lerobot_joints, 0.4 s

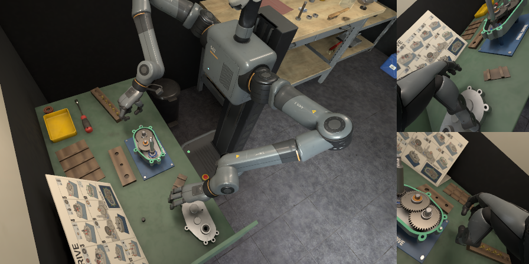R joints 108 65 -119 133 41 -52 110, 525 -60 967, 5 6 -100, 100 8 5, 14, tips 17 25 108, 26 67 109, 6 44 75, -13 40 67. L joints 89 113 -118 130 78 -21 12, 472 363 905, 0 -1 -100, -90 44 0, 96, tips 17 25 116, 30 -117 116, 6 -120 116, -19 -119 114. Torso joints 640. Base. Camera 689 599 1807, -37 -44 -82, -85 52 10
{"right_j1.pos": 108.5, "right_j2.pos": 64.5, "right_j3.pos": -119.2, "right_j4.pos": 132.7, "right_j5.pos": 40.7, "right_j6.pos": -52.2, "right_j7.pos": 109.5, "right_grip.pos": 14, "right_thumb_x.pos": 17.0, "right_thumb_y.pos": 25.2, "right_thumb_z.pos": 108.1, "right_index_x.pos": 25.8, "right_index_y.pos": 66.8, "right_index_z.pos": 109.0, "right_middle_x.pos": 5.6, "right_middle_y.pos": 43.7, "right_middle_z.pos": 75.0, "right_ring_x.pos": -13.1, "right_ring_y.pos": 40.1, "right_ring_z.pos": 66.7, "left_j1.pos": 88.5, "left_j2.pos": 112.6, "left_j3.pos": -117.9, "left_j4.pos": 130.0, "left_j5.pos": 78.2, "left_j6.pos": -21.2, "left_j7.pos": 11.6, "left_grip.pos": 100, "left_thumb_x.pos": 17.2, "left_thumb_y.pos": 24.9, "left_thumb_z.pos": 116.1, "left_index_x.pos": 30.4, "left_index_y.pos": -117.3, "left_index_z.pos": 115.8, "left_middle_x.pos": 5.6, "left_middle_y.pos": -120.0, "left_middle_z.pos": 116.0, "left_ring_x.pos": -19.2, "left_ring_y.pos": -119.1, "left_ring_z.pos": 113.5, "t1.pos": 639.8, "forward.pos": 0.0, "left.pos": 0.0, "turn_left.pos": 0.0}

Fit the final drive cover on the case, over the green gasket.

{"right_j1.pos": 111.8, "right_j2.pos": 68.8, "right_j3.pos": -123.9, "right_j4.pos": 129.3, "right_j5.pos": 43.6, "right_j6.pos": -35.4, "right_j7.pos": 88.4, "right_grip.pos": 14, "right_thumb_x.pos": 16.9, "right_thumb_y.pos": 25.1, "right_thumb_z.pos": 108.2, "right_index_x.pos": 25.6, "right_index_y.pos": 66.8, "right_index_z.pos": 108.9, "right_middle_x.pos": 5.6, "right_middle_y.pos": 43.5, "right_middle_z.pos": 74.5, "right_ring_x.pos": -13.3, "right_ring_y.pos": 39.8, "right_ring_z.pos": 66.5, "left_j1.pos": 85.0, "left_j2.pos": 114.0, "left_j3.pos": -121.4, "left_j4.pos": 127.0, "left_j5.pos": 64.9, "left_j6.pos": -16.4, "left_j7.pos": 25.4, "left_grip.pos": 100, "left_thumb_x.pos": 17.1, "left_thumb_y.pos": 25.3, "left_thumb_z.pos": 115.9, "left_index_x.pos": 30.3, "left_index_y.pos": -117.7, "left_index_z.pos": 116.3, "left_middle_x.pos": 5.6, "left_middle_y.pos": -119.3, "left_middle_z.pos": 117.6, "left_ring_x.pos": -19.4, "left_ring_y.pos": -119.1, "left_ring_z.pos": 113.6, "t1.pos": 639.7, "forward.pos": -0.2, "left.pos": 0.0, "turn_left.pos": 0.0}
